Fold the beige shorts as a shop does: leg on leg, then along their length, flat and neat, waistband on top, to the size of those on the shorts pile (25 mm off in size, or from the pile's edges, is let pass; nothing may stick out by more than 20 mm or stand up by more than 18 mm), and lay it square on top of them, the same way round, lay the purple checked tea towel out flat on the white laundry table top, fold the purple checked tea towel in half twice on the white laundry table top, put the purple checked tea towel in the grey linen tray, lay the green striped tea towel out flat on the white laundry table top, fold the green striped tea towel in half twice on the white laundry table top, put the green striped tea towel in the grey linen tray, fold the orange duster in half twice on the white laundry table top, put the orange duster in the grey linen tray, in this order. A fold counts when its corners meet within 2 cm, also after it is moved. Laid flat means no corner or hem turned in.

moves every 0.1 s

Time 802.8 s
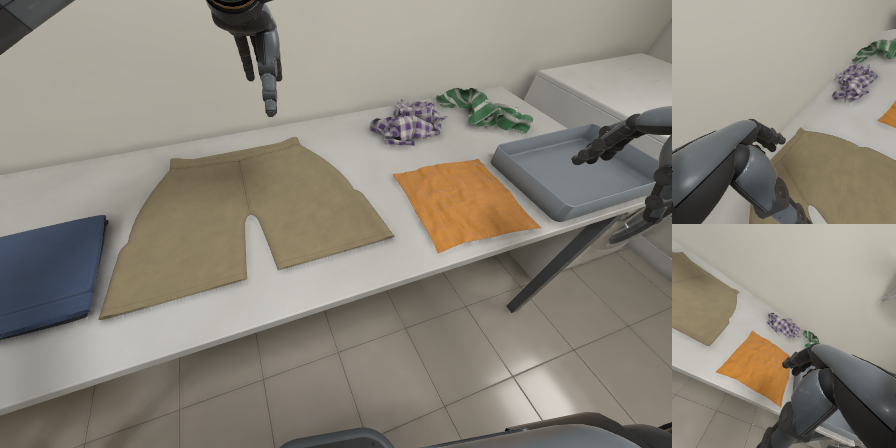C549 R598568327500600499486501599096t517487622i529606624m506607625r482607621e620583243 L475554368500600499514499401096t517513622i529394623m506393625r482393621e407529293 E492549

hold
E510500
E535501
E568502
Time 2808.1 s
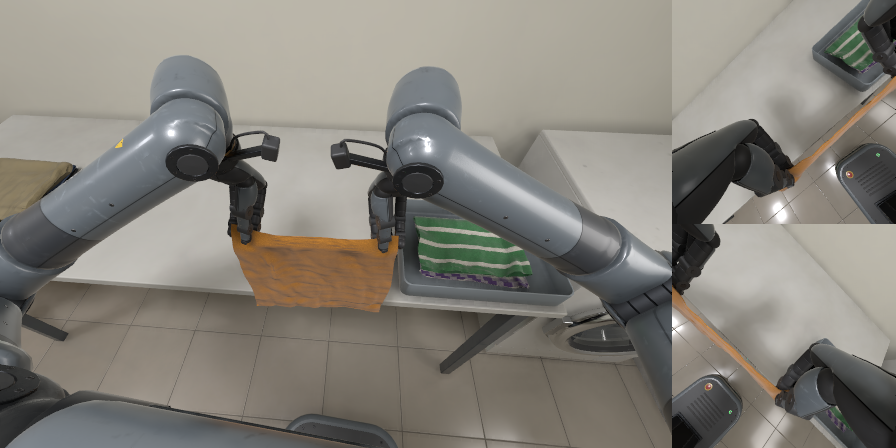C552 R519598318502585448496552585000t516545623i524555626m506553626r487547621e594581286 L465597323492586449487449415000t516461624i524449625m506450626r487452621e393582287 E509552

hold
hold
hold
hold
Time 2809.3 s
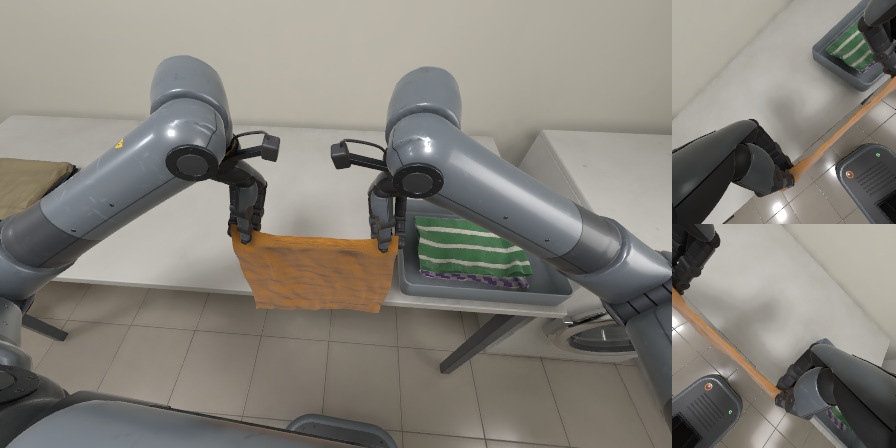C552 R519598318502585448496552585000t516545623i524555626m506553626r487547621e594581286 L465597323492586449487449415000t516461624i524449625m506450626r487452621e393582287 E509552

hold
hold
hold
R500504500e503498499 L501504500e497497498
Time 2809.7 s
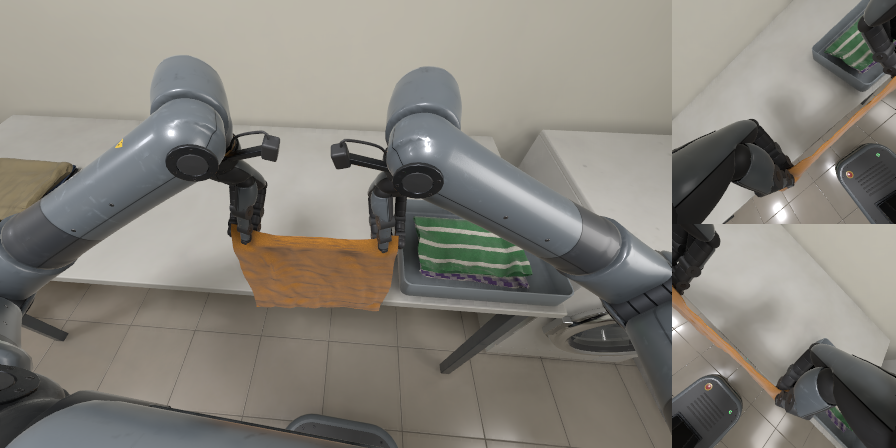C552 R519598318502585448496552585000t516545623i524555626m506553626r487547621e594581286 L465597323492586449487449415000t516461624i524449625m506450626r487452621e393582287 E509552

R500509500e506495498 L501509500e494493496
R500513501e509492498 L501514501e492490495
R499516502501501500500e510490498 L501516502e491488495
R500516504502501501500e511488498 L501516503502500500500e490486495
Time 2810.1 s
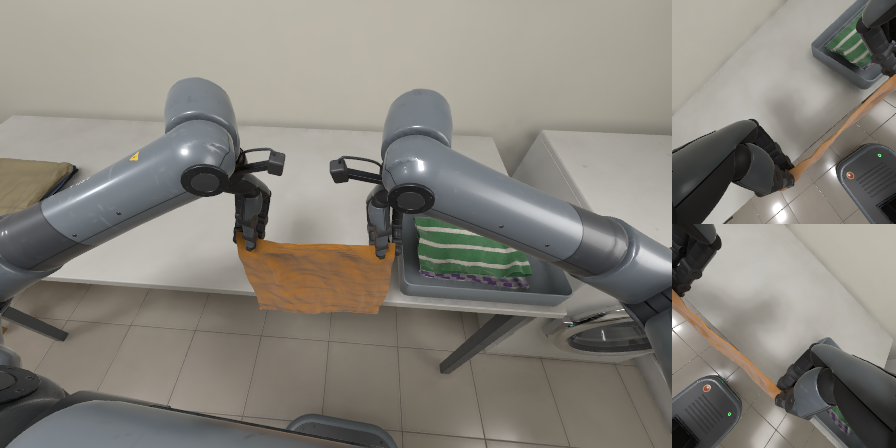C552 R518605319502586449497551586000t516545623i524555626m506553626r487547621e598578285 L466604323492586449487449415000t516461624i524449625m506450625r487452621e390578286 E509552

R501514506503500501500e511487498 L501515506503500499500e490485496
R501512510505500500500e508487500 L501512510505500499500e493486497
R501510514506500500500e505492499 L500510514506500499500e496492498
R501506515507500501500 L501507516507500499500
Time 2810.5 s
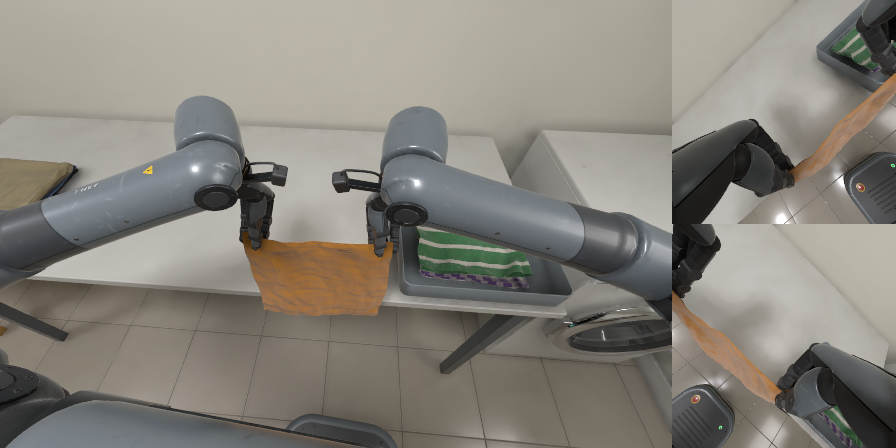C552 R519610324502589455496545589000t516544623i524554626m506553626r487547621e601573285 L466609329493589456486455412000t516461624i524449625m506450625r487452621e387573285 E509552

R501503516508500501500 L501504516508500499500
R502502517509500500500 L501501516508500499500
R502502517509500500500 L501501517508500499500
R502501517508500501500 L501501517509500498500e502508498
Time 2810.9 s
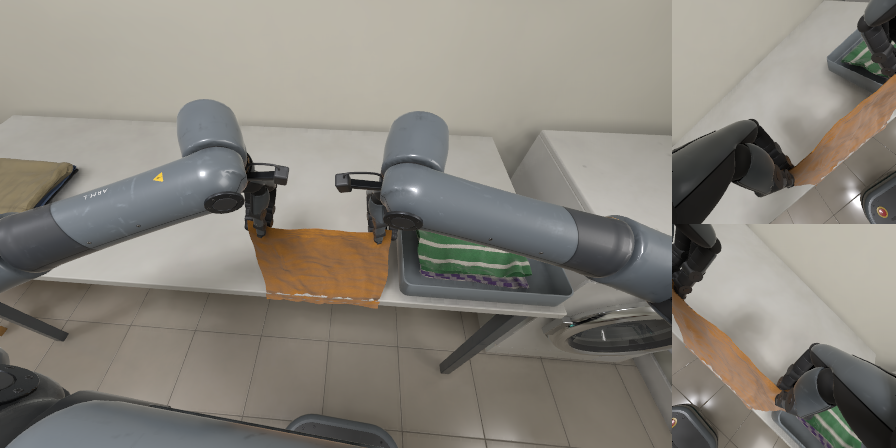C552 R520611332501594467496533594000t516544623i524554626m506553626r487547621e601573284 L467610337495594467486467407000t516461624i524449625m506450625r487452621e387573285 E509552

R502502517508500501500 L501502517508500498500e502509498
R501502517508500500500 L501503517508500499500e502507499
R501503517507500500500 L501503517508500499500
R502503517507500501500e498507498 L501504516507500499500
